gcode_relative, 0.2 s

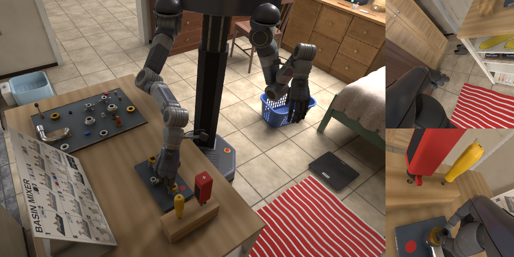R 716 -75 926, 0 -2 -100, 100 -5 1, 3, tips 15 34 124, 16 59 126, 7 44 66, -10 41 59, -22 41 54. L 346 351 1016, 0 0 -100, -100 0 0, 96, tips 15 12 123, 21 -106 124, 4 -106 125, -13 -107 122, -28 -104 102. Base. Camera 1220 34 1693, -72 -7 -70, -13 99 4

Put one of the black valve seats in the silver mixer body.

T1 G91 G1 X-2.2 Y0.1 Z-1.8 A-0.2 B-0.2 C0.0 S0.0
